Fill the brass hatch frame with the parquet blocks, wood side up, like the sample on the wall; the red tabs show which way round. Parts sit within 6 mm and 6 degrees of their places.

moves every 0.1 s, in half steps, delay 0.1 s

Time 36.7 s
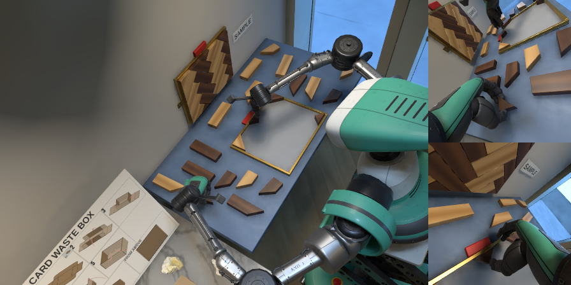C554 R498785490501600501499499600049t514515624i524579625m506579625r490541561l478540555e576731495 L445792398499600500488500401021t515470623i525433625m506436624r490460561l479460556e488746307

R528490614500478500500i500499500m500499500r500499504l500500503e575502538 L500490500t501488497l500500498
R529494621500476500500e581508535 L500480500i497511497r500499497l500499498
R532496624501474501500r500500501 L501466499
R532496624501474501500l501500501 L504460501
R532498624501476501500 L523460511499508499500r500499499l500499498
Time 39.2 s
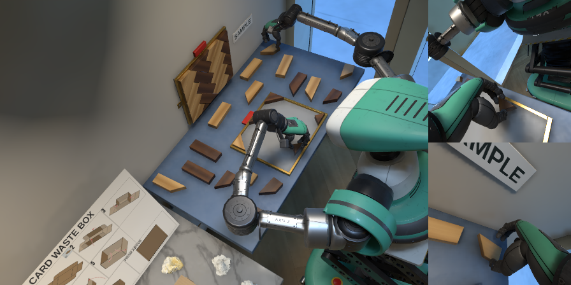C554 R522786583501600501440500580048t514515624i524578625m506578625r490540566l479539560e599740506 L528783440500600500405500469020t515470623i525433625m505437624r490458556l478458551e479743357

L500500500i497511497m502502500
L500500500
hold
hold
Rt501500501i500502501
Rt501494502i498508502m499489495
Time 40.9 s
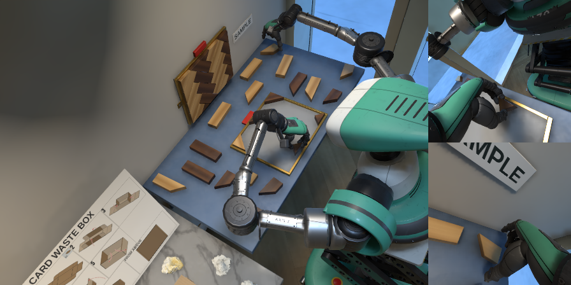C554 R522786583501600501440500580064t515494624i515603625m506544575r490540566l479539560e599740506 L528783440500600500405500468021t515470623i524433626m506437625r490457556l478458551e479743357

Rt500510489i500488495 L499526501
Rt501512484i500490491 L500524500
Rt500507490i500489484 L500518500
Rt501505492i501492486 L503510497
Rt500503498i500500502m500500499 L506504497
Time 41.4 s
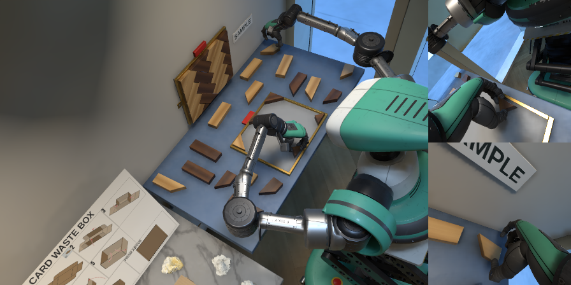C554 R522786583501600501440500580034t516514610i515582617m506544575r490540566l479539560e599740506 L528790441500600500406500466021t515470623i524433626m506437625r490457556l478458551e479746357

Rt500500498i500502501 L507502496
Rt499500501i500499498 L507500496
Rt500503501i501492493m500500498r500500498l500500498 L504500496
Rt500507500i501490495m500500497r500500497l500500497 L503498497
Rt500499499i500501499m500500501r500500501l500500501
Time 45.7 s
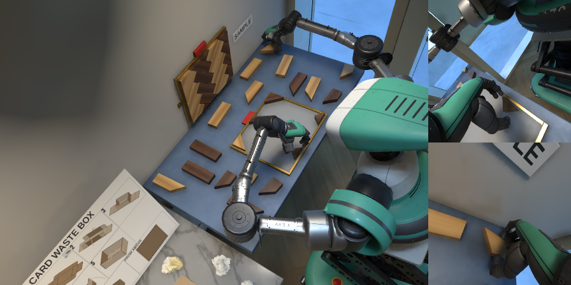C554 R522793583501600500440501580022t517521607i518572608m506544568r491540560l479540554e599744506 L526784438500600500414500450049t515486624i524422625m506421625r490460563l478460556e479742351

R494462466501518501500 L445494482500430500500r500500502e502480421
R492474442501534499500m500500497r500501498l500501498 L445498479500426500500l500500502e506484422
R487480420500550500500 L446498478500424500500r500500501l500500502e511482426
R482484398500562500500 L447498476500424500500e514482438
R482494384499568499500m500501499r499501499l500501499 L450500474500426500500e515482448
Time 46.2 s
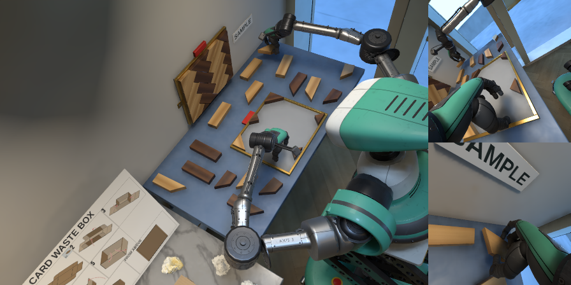C554 R520786569501600501466500594022t517521607i518572608m506544564r491540557l479541552e604738507 L511782433500600500463500407049t515485624i524422625m506422625r490460566l478460559e480737332

R479500379499572499500 L450498474500426500500
R481502380499574499500 L453498474499424501500
R479502379499574499500i501484493r500502499e426490478 L456500471499424501500
R479502379499574499500e416490471 L457500469500424500500
R479502376499574499500e412494464 L459500468499424499500
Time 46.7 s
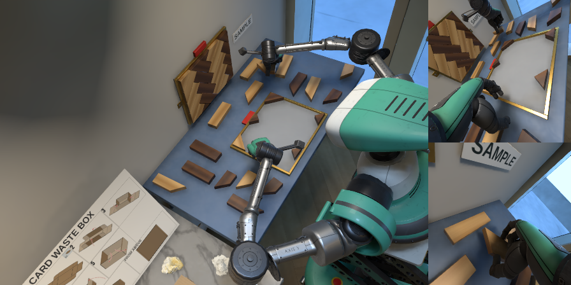C554 R514785538500600501530499595023t517521607i517572607m506545563r490542556l478542551e594735504 L499782426499600500530500405049t515485624i524422625m506422625r490460566l478460559e483734320

R479502376497574497500e411486454 L462500468497424500500
R481502377497576497500e412472444 L466498466499426501500
R481504377499576499500e417462436 L466500464499426501500
R481506380499572499500e426464433 L469500461497424500500
R482508390499566499500e439470434 L470500459497424500500
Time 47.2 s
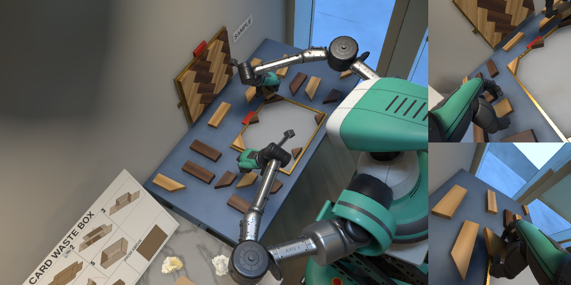C554 R508786504501600502587498550023t517521607i517572607m506545563r490543556l478542551e569727488 L488782415500600500587500451049t515485624i524422625m506422625r490460566l478460559e483731321

R486512408497556500500e453484448 L473500459497424500500
R488510432497542500500e470488459 L474498458499424501500
R494508455496526499500e476488468 L478500456497424500500
R496504476497514500500e486484475 L480502455499424499500e493488524
R497500489e493486485 L481502453499424499500e504470521
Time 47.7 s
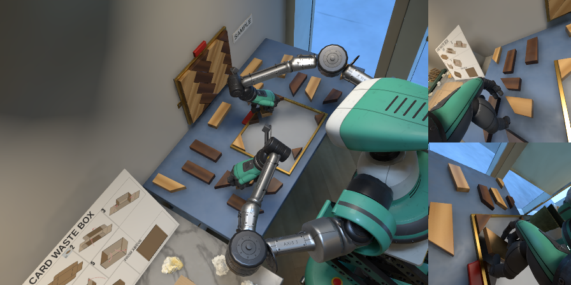C554 R506789488502600501598498520023t517521607i517572607m506545563r490543556l478542551e561724479 L482782405500600501599500511049t515485624i524422625m506422625r490460566l478460559e482730326

L484502451497424500500e509456517
L487504451496428499500e511454514
L490510453499434499500e516452510
R500500500 L491512460499444499500e514460508
L496510470499458499500
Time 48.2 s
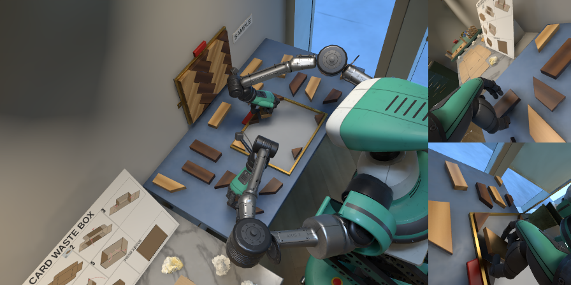C554 R505788488501600501598499519023t517521607i517572607m506545563r490543556l478542551e560722477 L478784393500600500573500569049t515485624i524422625m506422625r490460566l478460559e485720329

L498508482499472499500
L499506490500486500500
hold
L501500499
hold
hold
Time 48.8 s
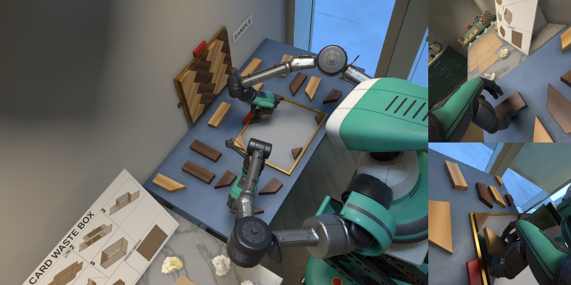C554 R505789488501600501598499519023t517521607i517572607m506545563r490543556l478542551e560722477 L477786389500600500560500580049t515485624i524422625m506422625r490460566l478460559e485718329

hold
L500500500500498500500
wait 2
L501498499
Lt500502501i499497501m500504499
Lt500510502i497488502m499519489
Lt500519501i495481501m499528474
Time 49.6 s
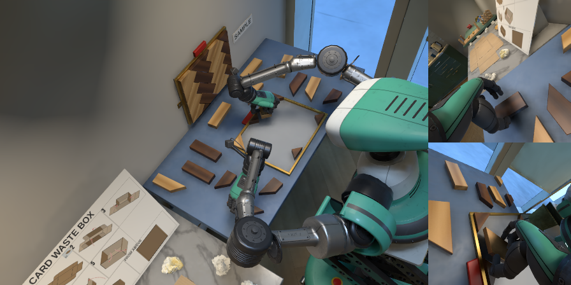C554 R505789488501600501598499519023t517521607i517572607m506545563r490543556l478542551e560722477 L477786389500600500559500581050t515487624i524420626m506424624r490460566l478460559e485718329

Lt500523498i493479498m500528459
Lt500517497i494485496m501517465
Lm501507476
Lt500504499m500501491
Lm500500495
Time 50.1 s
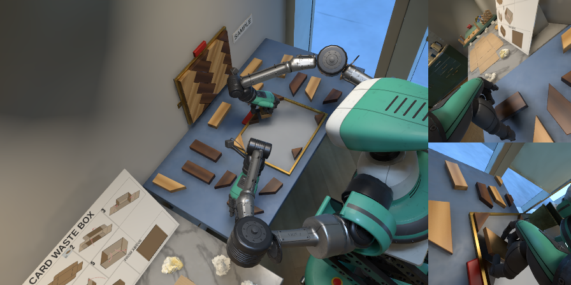C554 R505789488501600501598499519023t517521607i517572607m506545563r490543556l478542551e560722477 L477786389500600500559500581069t515511623i516398625m506457578r490460566l478460559e485718329

Rt501518493i503484494
R500500500 Lt500491501i499503500
R494504500500500503500 Lt500485501i499509500
R492510500499500504500 Lt500485499i500510500
R494514500 L501500499t500488494
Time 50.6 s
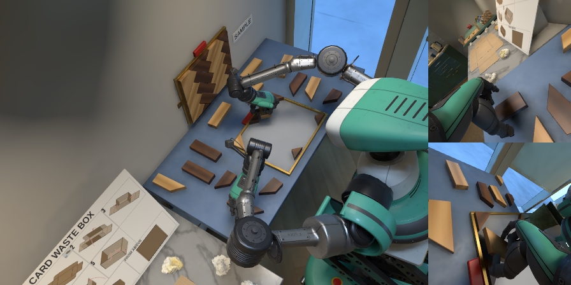C554 R504789488500600501598500519022t517521607i517572608m506545563r490543556l478542551e560723477 L477786389500600500559500581055t515501624i515406627m506456575r490460566l478460559e485718329

R499514501 Lt500488486i500507491
R500512500 L501500499497500500500t501489485i501511484
R500508500 L503498497t500495491i501511483
R500506500 Lt500496494i500503492
R497502500 Lt499500500i499499501
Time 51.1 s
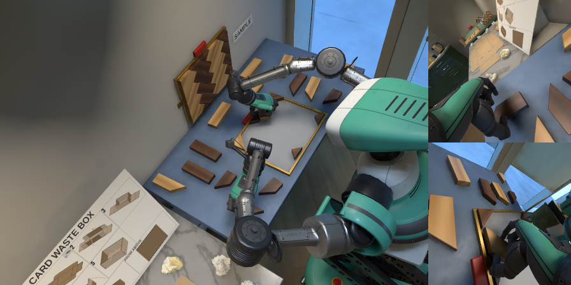C554 R504793488500600500598500519022t517521607i517572608m506545563r490543556l478542551e559725477 L477786389500600499559501581031t516486609i516422609m506456575r490460566l478460559e485718329

R496500501 L501500499t500494498i500503501m500500498r500500499
L501500499500498500500t501500500i500501499m501500500r500500501
R499500501 L503500500t501494499i501506497m500500499r500500499l501500499
R499498501 L503498500t500502499i500499497l501500500
Lm500500501r500500501l500501501
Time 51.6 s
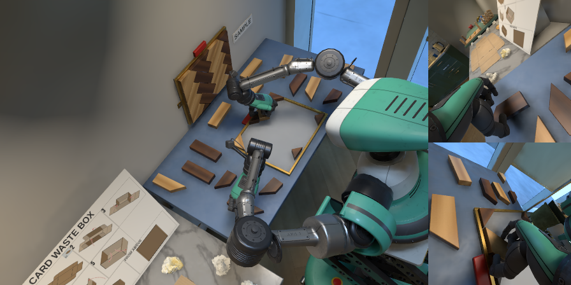C554 R503793488500600500598500519022t517521607i517572608m506545563r490543556l478542551e559725477 L478786389500600499558501581026t516481607i516424609m506456574r490460566l479460559e485718329

L501500499m500500501r500500501
L503500497t500501500l500500501
L501502499
L501510499
L500520500
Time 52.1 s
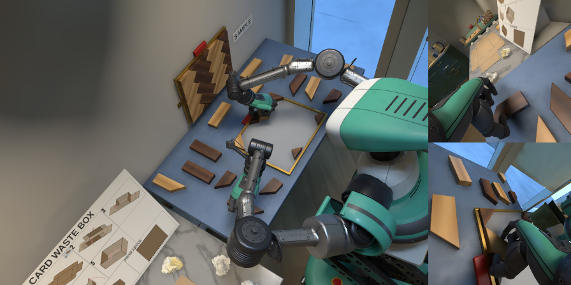C554 R503793488500600500598500519022t517521607i517572608m506545563r490543556l478542551e559726477 L478786388500600499558501581029t516484607i516422607m506456574r490460566l479461560e485718329

L500528500
L500530500
L501528499
L501522499
L501514499
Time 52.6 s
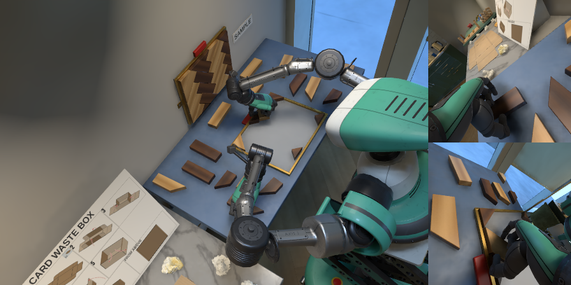C554 R503793488500600500598500519022t517521607i517572608m506545563r490543556l478542551e559726477 L478794388500600499558501581029t516484607i516422607m506456574r490460566l479461560e484721330

L500508500e500498506
L500504500e501494504
hold
hold
hold
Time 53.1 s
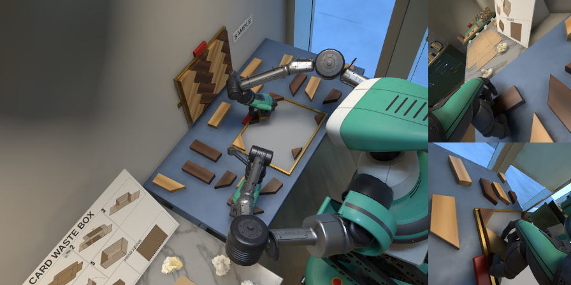C554 R503793488500600500598500519022t517521607i517572608m506545563r490543556l478542551e559726477 L478795388500600499558501581029t516484607i516422607m506456574r490460566l479461560e484721331

R500500500t500511496i501489496 L500500500t501496499i501504500
Rt500503499i500497499 Lt501495499i501505500
Rt500499500i500501500 Lt501495500
R501498499t500498500i500502500 L500500500i500505500
R501490499t500497500i500503500 Lt499500500i500502500
R500480503499498501500t499496500i499505500m500500502r500499501l500499501 Lt500494498i501508497m500500497r500500497l500500498
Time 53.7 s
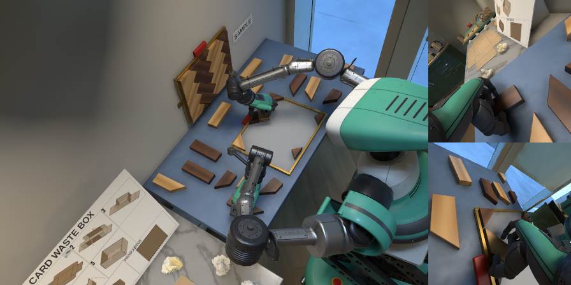C554 R503793488500600500598500519024t517520607i517573608m506545563r490543556l478542551e559726477 L478795388500600499558501581023t517479607i517427608m506456574r490460566l479461560e484721331

R500474511499488501500t499496501i499505500m500499505r500499502l500500503 Lt501487496i502513494
R500472523500474500500m500500506r500498506l500499503 Lt502485496i503515494m500500497r500500497l501500497
R500476537501460501500t500499500m500500506r500499504l501498506 L500490500t502484496i503516494m500500497r500500497l501499497
R500484548500448503500m500500506r500497504e523470514 L500478500t502483495m500500497r500500497
R499492555499440501500r500498503l500500503 L501466501t501482494i502516494m500500497r500500497l501500498
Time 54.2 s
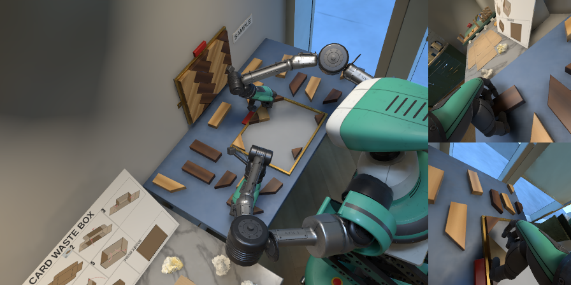C554 R503787494498600500592502540031t516516607i516579608m506544570r490541561l478540556e561722478 L478794388500600499558501581022t517480607i517428607m506456570r490460562l479460556e484721331

R499494561499434501500t499500500m500499503r500499503l500500502 L503458503500502500500m500500497r500500497l500500498
R501502562499432501500 L506462517500514500500
R498498562500432503500m500500501 L506468537500528500500m500500497r500499497l500500498
R499498561499434501500r500501501l501500501e554506548 L513476558500544500500
R499496561499434501500r500501501e560516553 L516484572500558500500m500500497r500499498l500499498e503486540
